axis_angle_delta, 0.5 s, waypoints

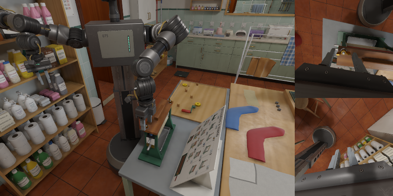R 348 -391 1230, 0 0 -100, 48 -88 0, 24. L 599 139 1086, 1 0 -100, -83 55 0, 54. Base. Camera 1168 102 1614, -83 7 -55, 10 100 -3

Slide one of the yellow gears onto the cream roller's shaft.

right position: 0.0 0.0 0.0; rotation: 0.12 0.60 -0.79 0.1
left position: -2.1 2.1 4.4; rotation: -0.01 0.03 1.00 2.0
base: 0.0 0.0 0.0
